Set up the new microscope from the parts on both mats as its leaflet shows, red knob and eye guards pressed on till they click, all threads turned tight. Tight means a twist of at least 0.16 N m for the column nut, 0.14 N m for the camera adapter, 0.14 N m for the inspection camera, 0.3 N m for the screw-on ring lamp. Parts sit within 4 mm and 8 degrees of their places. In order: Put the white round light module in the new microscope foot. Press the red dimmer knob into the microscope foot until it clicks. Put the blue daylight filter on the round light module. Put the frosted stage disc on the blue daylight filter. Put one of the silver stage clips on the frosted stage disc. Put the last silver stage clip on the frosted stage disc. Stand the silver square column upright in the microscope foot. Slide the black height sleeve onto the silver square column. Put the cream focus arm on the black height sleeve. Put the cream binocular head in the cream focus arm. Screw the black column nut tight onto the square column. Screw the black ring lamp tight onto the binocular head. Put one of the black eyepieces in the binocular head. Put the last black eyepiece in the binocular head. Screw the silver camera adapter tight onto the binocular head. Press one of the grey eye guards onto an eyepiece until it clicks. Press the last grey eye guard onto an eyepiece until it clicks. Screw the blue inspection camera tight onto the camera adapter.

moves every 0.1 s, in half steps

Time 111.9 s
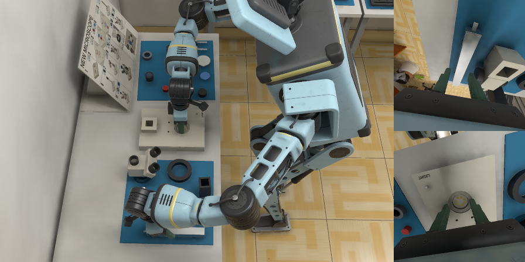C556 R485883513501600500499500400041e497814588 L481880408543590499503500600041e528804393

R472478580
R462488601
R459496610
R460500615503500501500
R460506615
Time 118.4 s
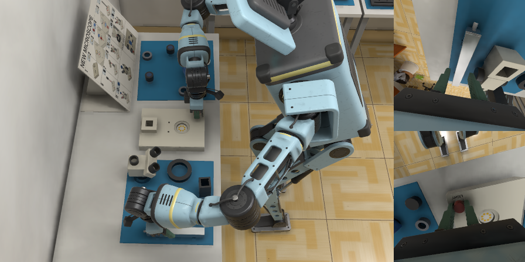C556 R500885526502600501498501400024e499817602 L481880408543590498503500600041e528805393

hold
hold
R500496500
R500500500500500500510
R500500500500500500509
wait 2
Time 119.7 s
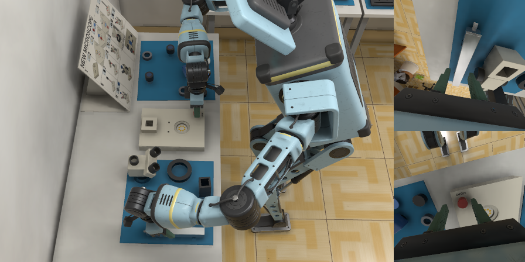C556 R500880530501600501498501400054e499814604 L481880408543590499503500600041e528805393

R512482571
R515494596
R515502608
R515506611501500502500
R517512610
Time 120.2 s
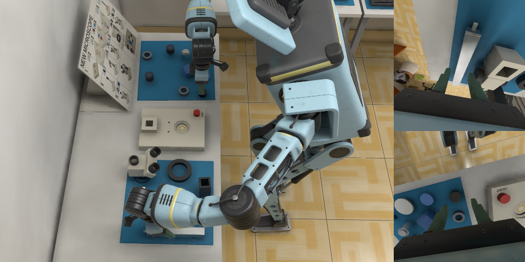C556 R505879557500600501498501400054e508810629 L481880408543590499503500600041e528805393

R516516605
R514518599
R511520584
R508520555500500500500e543492541
R504518527
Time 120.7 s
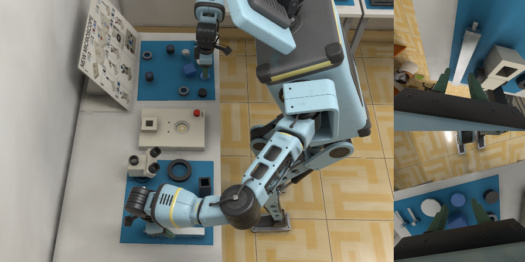C556 R509884578500600500498500400054e526808650 L482880408543590498503500600041e528805393

R500510510
hold
R500500500
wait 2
R499514498
R499528498
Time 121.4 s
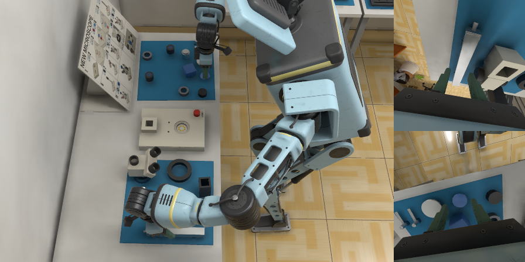C556 R509886579500600501498501400054e526809650 L481880408543590498503500600041e528804393

R499530498
R500526500
R500516500
R500506500
hold
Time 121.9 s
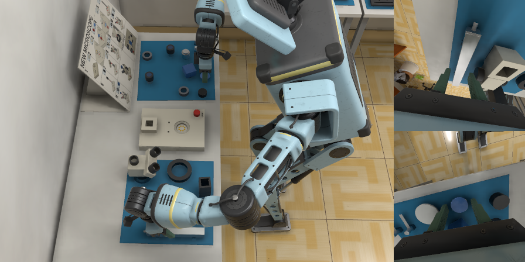C556 R509892579501600501498501400054e526812649 L481880408543590498503500600041e528805393

R500500500501500502460
R500500500501500502460
R500500500500500500460
R500500500499500498460
hold
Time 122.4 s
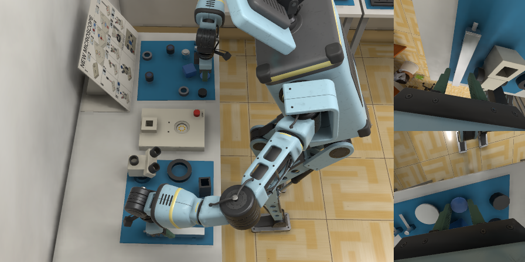C556 R509892579500600501498501400038e526812649 L481880408543590498503500600041e528805393

hold
R502486499
R506470491
R515458461
R522454429
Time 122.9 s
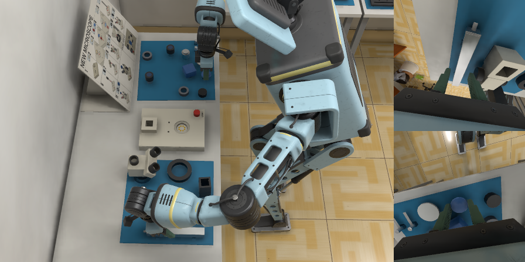C556 R511884573500600500498500400038e521811645 L482880408543590498503501600041e528805393

R518456406e428500423
R508462391e421500401
R492470385
R480476385
R467480387
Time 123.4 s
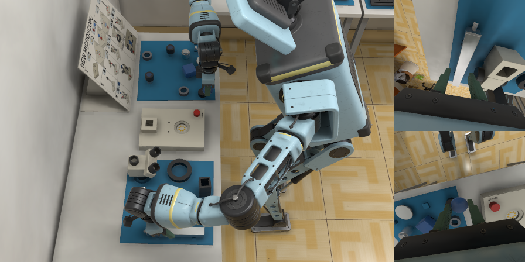C556 R509876546500600501498501400038e504811621 L481880408543590498503500600041e528804393

R453486392
R441492395
R434500402
R429510413
R432522428
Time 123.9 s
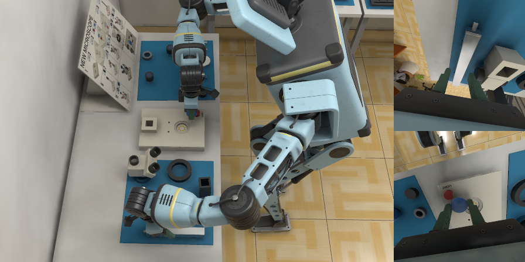C556 R493875518501600501498501400038e497812594 L481880408543590498503500600041e528804393

R452528455
R475530481
R491520497
hold
hold
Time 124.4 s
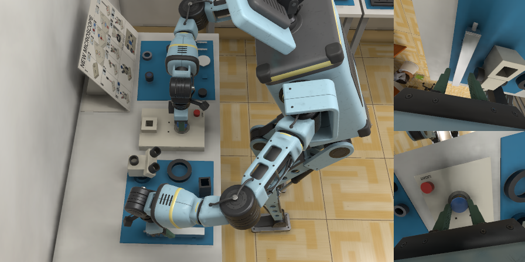C556 R486881512500600501498501400038e497814587 L481880408543590498503500600041e528804393

R498500501
hold
hold
hold
R498512501
R497522499
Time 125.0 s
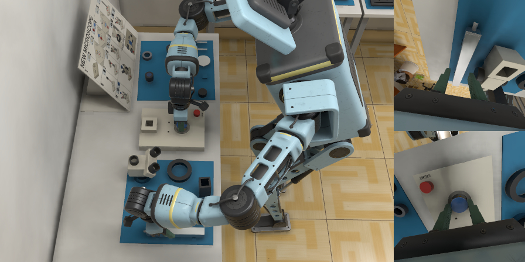C556 R486882512500600501498501400038e497815587 L481880408543590498503500600041e528804393

R499522498
R500516500
R498510501
R498504501
hold
hold
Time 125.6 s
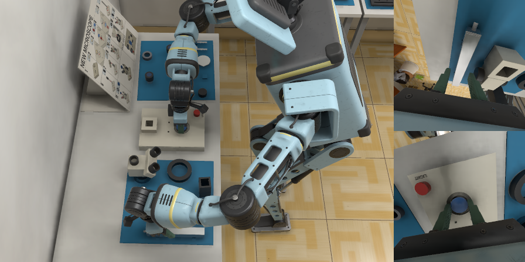C556 R485885512500600501498501400038e498817586 L481880408543590498503500600041e528804393

R500500500499500498510
hold
hold
hold
hold
hold
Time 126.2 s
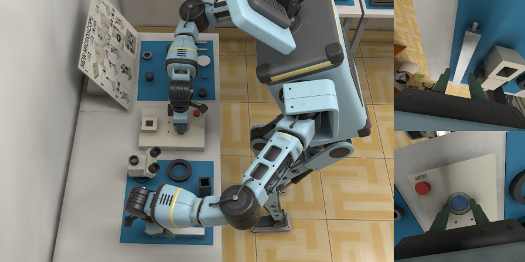C556 R485885512501600500498500400048e498817586 L481880408543590498503500600041e528804393

R502488503
R503474512500500500524
R510468544
R518470577
R523476601
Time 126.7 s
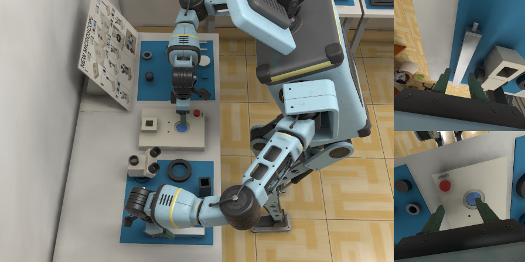C556 R488878524500600500498500400072e497813597 L481880408543590499503500600041e528804393

R525486611
R527494615
R528498616
R528502616e547482608
R526504616
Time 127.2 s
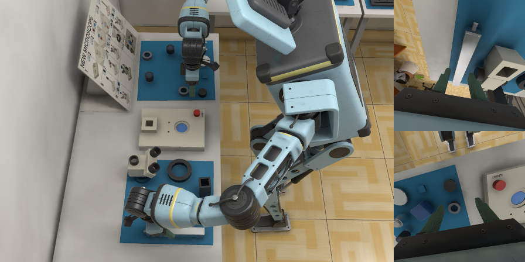C556 R497877556500600500498500400072e507810628 L481880408543590499503500600041e528804393

R526506616503500501500
R527510615
R527512615
R527514615
R523516605
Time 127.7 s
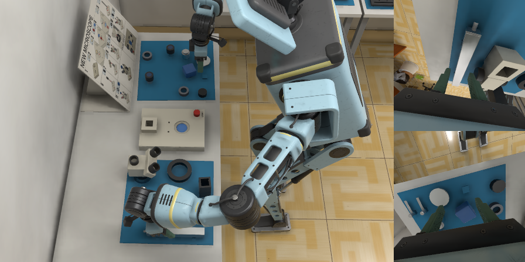C556 R505880587500600501498501400072e530806654 L481880408543590499503500600041e528804393

R520518590
R513520561
R507520532
R503512512
hold
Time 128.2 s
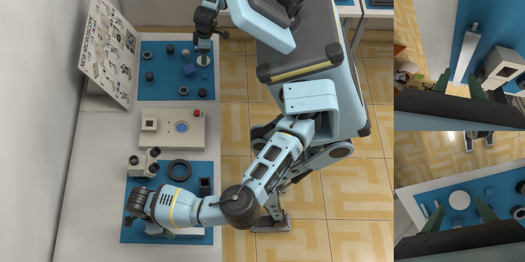C556 R508884599501600501498501400072e544805662 L481880408543590498503500600041e528804393

hold
R498500501
hold
R500500500
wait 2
R499514498e494500499
R499528498498500501500e492504496
R499532498
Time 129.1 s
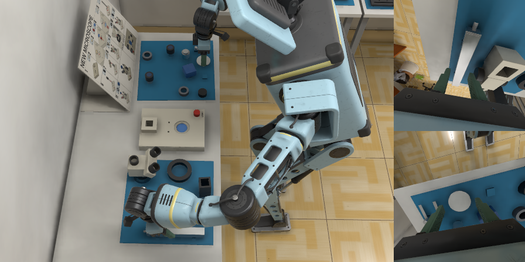C556 R507887599500600500498500400072e543805661 L481880408543590498503500600041e528805393

R500528500
R500518500
hold
hold
R500498500500500500460
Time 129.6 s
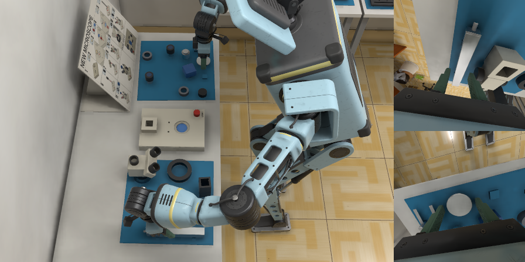C556 R507891599500600500498500400072e542807661 L481880408543590498503500600041e528805393

R500500500500500500460
R500500500500500500460
R500500500500500500460
R500500500500500500490
R500500500500500500490
R500500500500500500490
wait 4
R500484500
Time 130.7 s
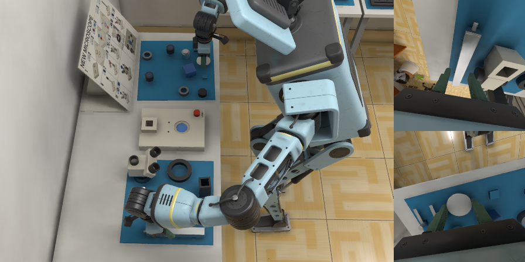C556 R508891599500600500498500400056e542807661 L481880408543590498503500600041e528805393

R498464494
R492446467
R486436437
R481444411
R476460393e403502428
